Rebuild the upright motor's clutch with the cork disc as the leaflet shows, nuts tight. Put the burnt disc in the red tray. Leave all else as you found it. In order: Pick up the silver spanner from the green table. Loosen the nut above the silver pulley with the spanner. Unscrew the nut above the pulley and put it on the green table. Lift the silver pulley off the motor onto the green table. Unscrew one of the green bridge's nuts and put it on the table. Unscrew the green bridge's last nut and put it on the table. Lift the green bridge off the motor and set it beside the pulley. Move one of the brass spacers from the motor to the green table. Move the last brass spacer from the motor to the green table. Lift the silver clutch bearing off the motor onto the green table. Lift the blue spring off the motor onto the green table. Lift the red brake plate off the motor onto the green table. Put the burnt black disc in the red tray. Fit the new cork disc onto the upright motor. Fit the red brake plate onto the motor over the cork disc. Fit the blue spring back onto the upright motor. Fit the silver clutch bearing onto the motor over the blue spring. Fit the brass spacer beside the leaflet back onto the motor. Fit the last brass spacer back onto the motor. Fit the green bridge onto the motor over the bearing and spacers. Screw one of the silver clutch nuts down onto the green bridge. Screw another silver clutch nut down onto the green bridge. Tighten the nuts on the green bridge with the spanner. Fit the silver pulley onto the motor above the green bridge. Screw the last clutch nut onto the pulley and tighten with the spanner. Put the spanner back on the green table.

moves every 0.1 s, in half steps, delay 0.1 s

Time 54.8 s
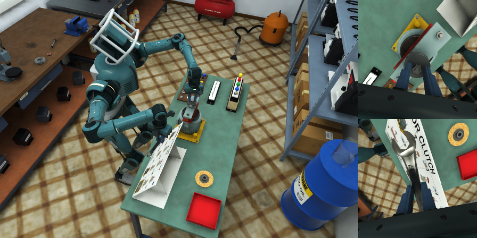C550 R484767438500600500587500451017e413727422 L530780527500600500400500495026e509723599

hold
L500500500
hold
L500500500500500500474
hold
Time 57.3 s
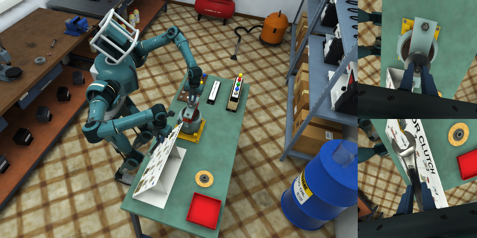C550 R484767438500600500587500451017e413727422 L530780526500600500595500468016e501708594

L500496500
L500500502500500500500
L500500502
L500496500
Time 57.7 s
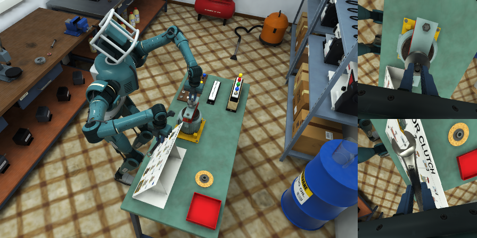C550 R484767438500600500587500451017e413728422 L530779527500600500595500470016e501708594

L500478500
L496464506500506500500
L478472539500536500500
L458496574500570502500
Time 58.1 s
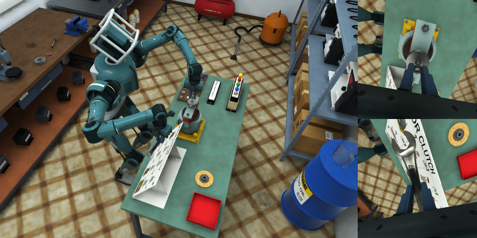C550 R484767438500600500587500451017e413728422 L529774528500600500594500466016e500706595

L449534591500584502500
L449566593500584502500
L451584589500584502500
L453588589500586502500e505538584
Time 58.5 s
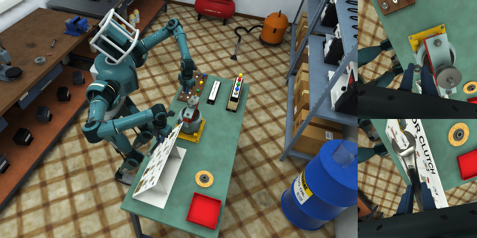C550 R484767438500600500587500451017e413728422 L518785549500600500551500414016e501710620

L457590589500590500500
L461594586500598500500
L466598576500604502500e504578572
L472606566500608502500e506592566
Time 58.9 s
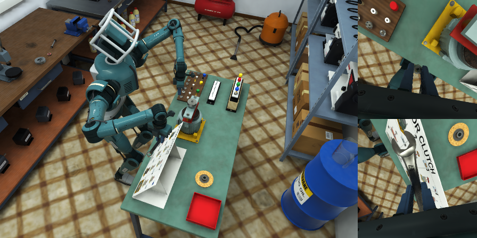C550 R484767438500600500587500451017e413727422 L511802565500600500492500400016e501717633

L477614551500608500500e508598542
L480620537500606500500e509594526
L481622527500602500500e509592512
L485616519498594500500e506580504
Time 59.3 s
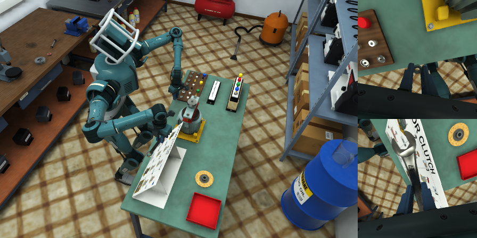C550 R484767438500600500587500451017e413727422 L506827575500600500424500435016e503738642

Re498502500 L489590513498574500500e502566502
L494564508500552500500e500546502
L498542504500526500500
L498532502
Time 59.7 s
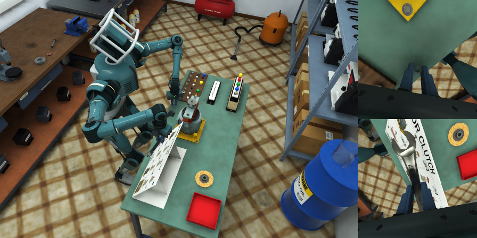C550 R484767438500600500587500451017e413727422 L504845578500600500402500479016e504752643

L498516500
L500504500
hold
hold
L500500500500500500511
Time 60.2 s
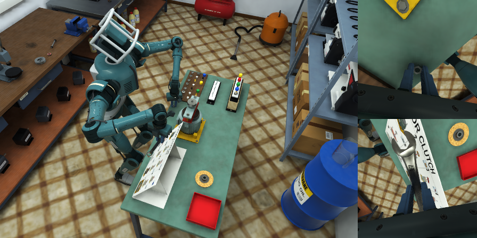C550 R484767438500600500587500451017e413727422 L504848578500600500402500480016e504755642

hold
hold
hold
L500490500
L502472500
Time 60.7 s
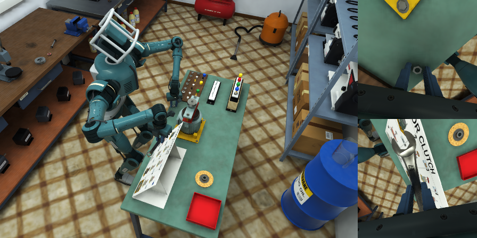C550 R484767438500600500587500451017e413727422 L504848578500600500402500480027e504755642

L507442488496496498500
L514410469494488498500
L521390453490480497500
L525384447488474497500e500450496
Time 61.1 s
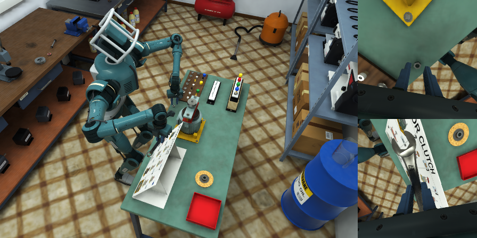C550 R484767438500600500587500451017e413727422 L505836575501600498403500476027e503749644

L529382446486468495540e500446492
L531382444484464493540e499452488
L535382442481456489540e499454488
L539384440477444485538e499452482
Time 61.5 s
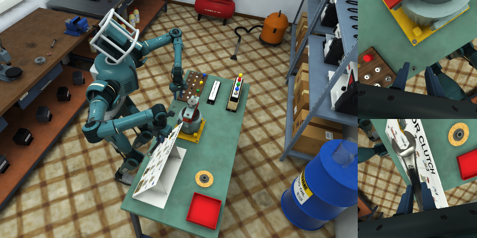C550 R484767438500600500587500451017e413727422 L511811564506599488411500455038e503739643

L543388438477440481500
L546392431481440477500
L548398421483444477500
L547410411487452479500
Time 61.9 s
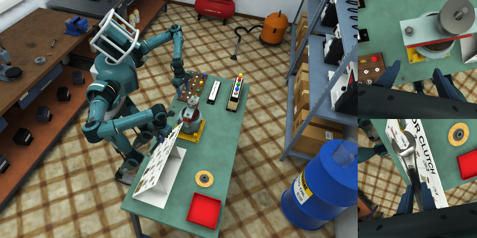C550 R484767438500600500587500451017e413727422 L520786550527594479437501422074e504728636

L545436409491460482500e512452397
L543470409493468484500e510468393
L532506430495478488500
L516536465
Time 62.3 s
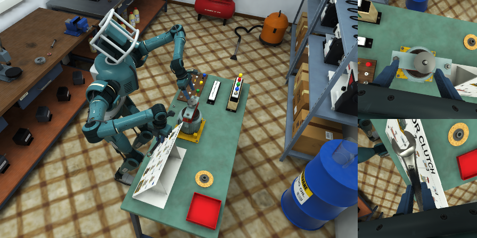C550 R484767438500600500587500451017e413727422 L529772531545588483464500407076e507718615

L504540494
L500524504
hold
hold
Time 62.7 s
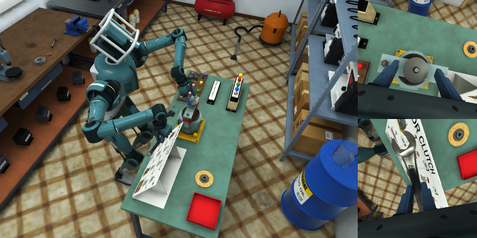C550 R484767438500600500587500451017e413727422 L531778526547587484468500405076e508721609

hold
L500514500
L500528500
L500534500
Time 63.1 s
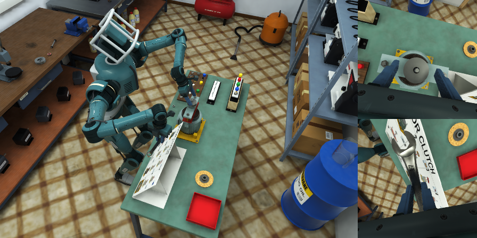C550 R484767438500600500587500451017e413727422 L531779526548587484468500405076e508721609

L500530500
L500518500
hold
hold
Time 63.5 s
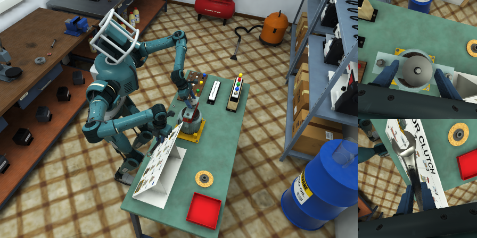C550 R484767438500600500587500451017e413727422 L531786526547587484468500405076e509724609

L500498500500500500460
L500500500500500500460
L500500500500500500460
L500500500500500500460
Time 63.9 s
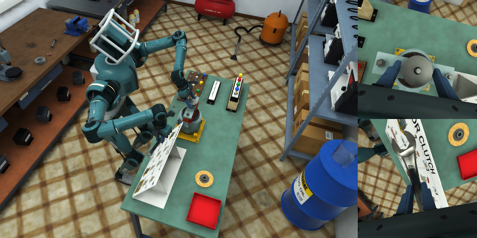C550 R484767438500600500587500451017e413727422 L531786526547587484468500405063e509724609

L500500500500500500490
L500500500500500500490
L500500500500500500490
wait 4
L500478500
L500456500
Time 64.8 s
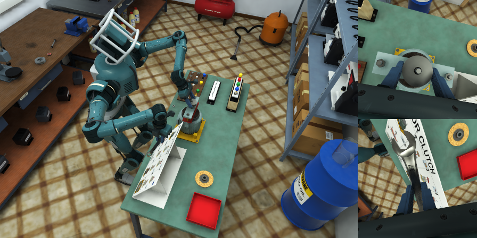C550 R484767438500600500587500451017e413727422 L531785526547587484468500405057e509724609

L500436498
L506434506e486468509
L534452536
L564482571
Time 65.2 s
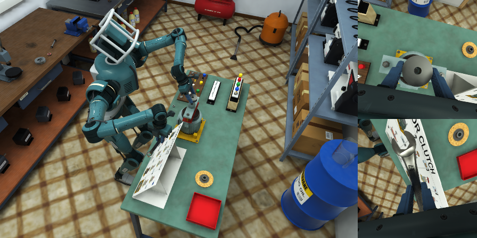C550 R484767438500600500587500451017e413727422 L533773527548587484468500405057e507719613

L581524590
L581554590
L577572584
L573580580e495544554
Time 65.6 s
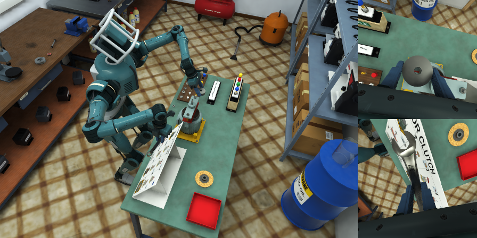C550 R484767438500600500587500451017e413727422 L547777543547587484468500405057e507725626

L570588576
L566594568
L559606557
L551616545
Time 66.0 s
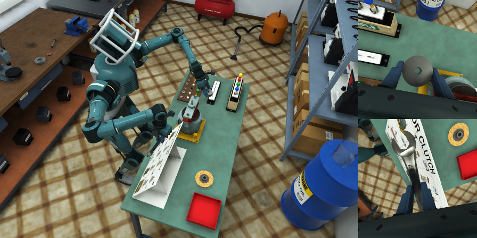C550 R484767438500600500587500451017e413727422 L564799561547587484468500405057e506738636

L540620532e510552491
L531626520e513554479
L525624509e512558471
L518618501e510560467
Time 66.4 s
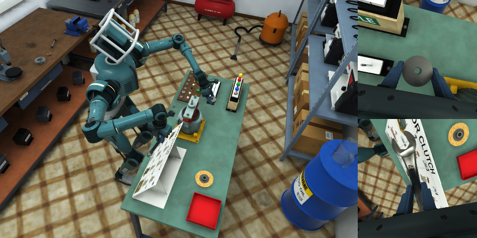C550 R484767438500600500587500451017e413727422 L572822567547587484468500405057e508747634

L512596497e508550467
L506568494
L502544494
L500530496
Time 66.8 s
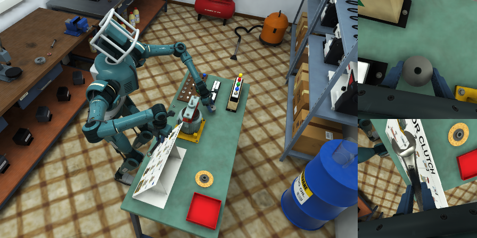C550 R484767438500600500587500451017e413727422 L575843567547587484468500405057e510758628

L500514498
hold
hold
L498502500500500500511
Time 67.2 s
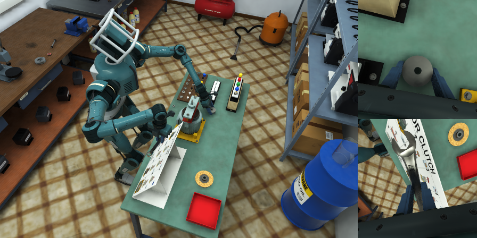C550 R484767438500600500587500451017e413727422 L576847567547587484468500405057e510761626

hold
hold
hold
L498498498
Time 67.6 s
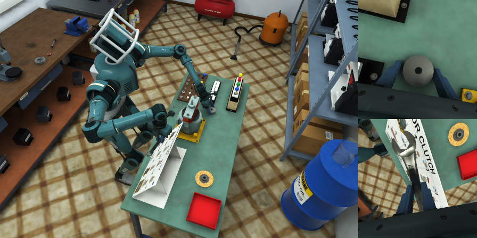C550 R484767438500600500587500451017e413727422 L575847567548586484468500405068e510761627

L500484498
L500462498500506500500
L496438498502528504500e499452520
L490424501505552510500
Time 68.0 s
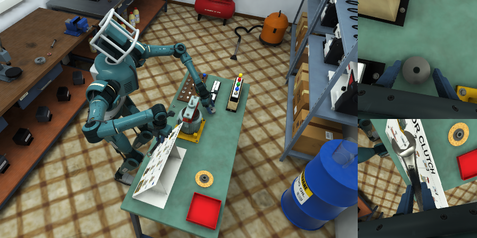C550 R484767438500600500587500451017e413727422 L575842567546587482464500407068e510759628

L486416501507566512500
L482416499507572510500
L480412497509578510500
L478408497511584509500
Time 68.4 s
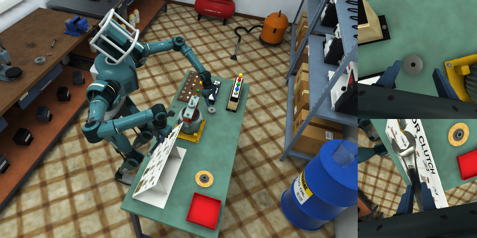C550 R484767438500600500587500451017e413727422 L572824567528591469425500434068e508749635

L474398495512592507500
L472394494514602505465
L467398490518604503500
L465406484518604499500
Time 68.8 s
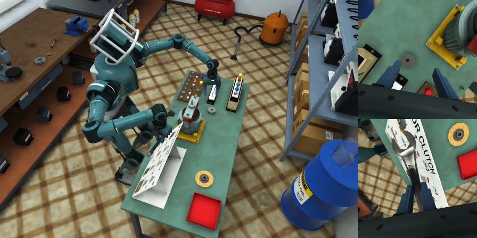C550 R484767438500600500587500451017e413727422 L566802566501595468400500498063e508744633

L463416478516604495500e509454447
L458426474516604491500
L452436469513602489500
L444450459511602487500
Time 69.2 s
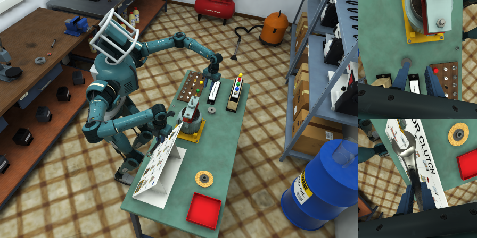C550 R484767438500600500587500451017e413727422 L557785561488598486427501568033e510735623

L435466450509604485500
L431490448505600486500
L435514450501594486500
L448532461499580488500e502502494
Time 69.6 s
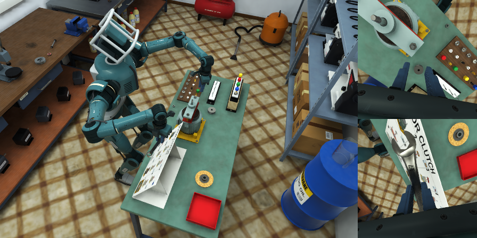C550 R484767438500600500587500451017e413727422 L543779551494600499493500600033e510730617

L467536476500558492500
L483526487500534494500
L494514494498514498500
hold
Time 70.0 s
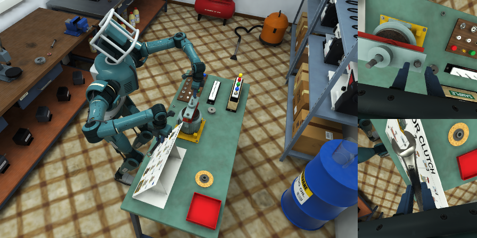C550 R484767438500600500587500451017e413727422 L537786546500600500531500595033e511732616

hold
L500500500500500500500
L500508500
L500522502500502500500
L500530502
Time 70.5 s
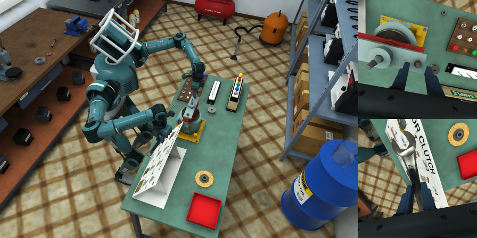C550 R484767438500600500587500451017e413727422 L537786546500600500531500595033e511732616

L500530502
L500520500500500500467
L500510500
hold
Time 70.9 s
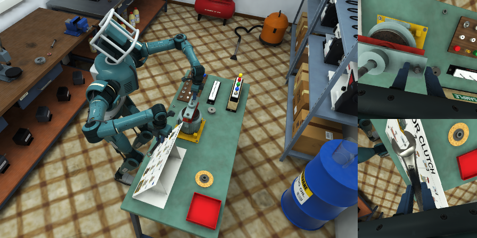C550 R484767438500600500587500451017e413727422 L537792546500600500532500595028e512735617

hold
hold
hold
L500498500500490500500
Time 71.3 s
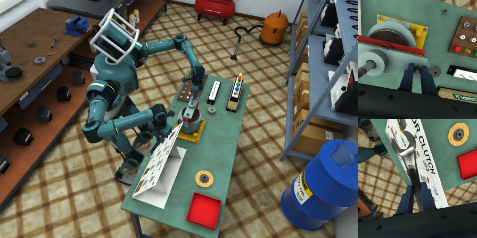C550 R484767438500600500587500451017e413727422 L537792546500600500532500595016e512735617

L500498500500472500500
L500498500500458500500
L500498500500450500500
L500498500500446500500
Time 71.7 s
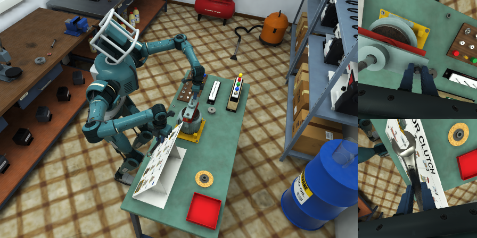C550 R484767438500600500587500451017e413727422 L537792546500600500515500599016e511735617

L500498500502446500500
L500498500502458500500
L500498500500480500500
hold
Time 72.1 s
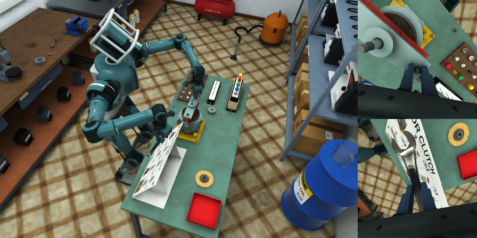C550 R484767438500600500587500451017e413727422 L537792546500600500479500598016e511734617

hold
L500498500500500500500
hold
L500498500500474500500e498490498
L500498500502430500500
L500498500502398498500
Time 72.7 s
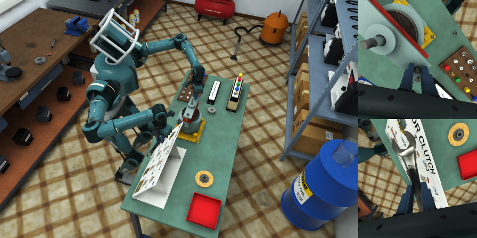C550 R484767438500600500587500451017e413727422 L537792546500600500470500595016e511734617

L500498500502388498500
L500498502502386498500
L500498502500386500500e496484500
L500498502500386500500
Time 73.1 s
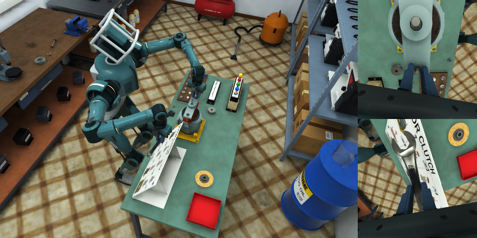C550 R484767438500600500587500451017e413727422 L537792546500600500411500545016e511732616

L500498502502384500500
L500498502502384500500
L500498502502384498500
L500498502502386498500e494476494
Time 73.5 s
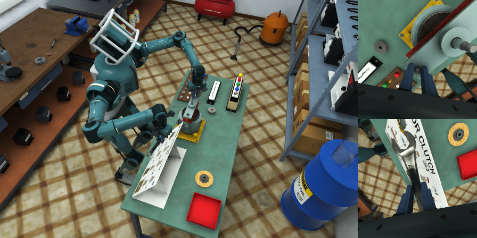C550 R484767438500600500587500451017e413727422 L537792546500600499407499463016e510729616

L500498502502386500500
L500498502502386500500
L500498502502386500500
L500498502502386500500
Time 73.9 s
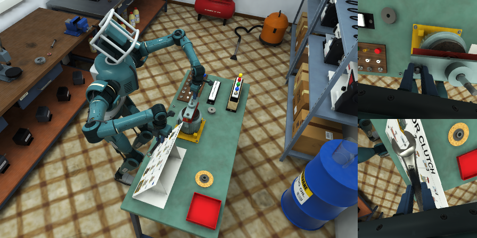C550 R484767438500600500587500451017e413727422 L537792546500600499467499406016e509725615

L500498502502386500500
L500498502502386500500e493476488
L500498502502384500500
L500498502502384500500
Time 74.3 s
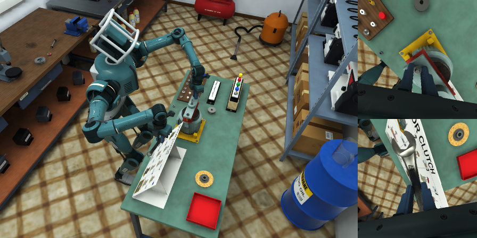C550 R484767438500600500587500451017e413727422 L537792546500600499548499412016e508721614

L500498502502386500500
L500498502502410500510
L500498502502456500500
L500498500
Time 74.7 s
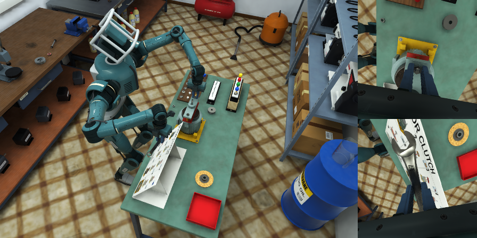C550 R484767438500600500587500451017e413727422 L537792546500600499596500472018e507718612

hold
L500500498500526500500
L500500500500572502500
L500500500500606502500
